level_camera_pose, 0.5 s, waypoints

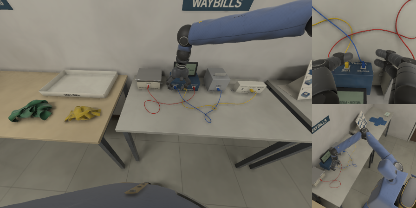R 155 517 644, 1 100 9, -100 0 9, 59, tips 0 -41 167, 15 40 169, -15 40 169. Base. Camera 637, 0 73 68, 100 0 0
R539629411501600509400500509059t500500500i500500500m500500500 B500500500

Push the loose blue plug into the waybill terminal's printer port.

R538622402501600509400500509060t500499500
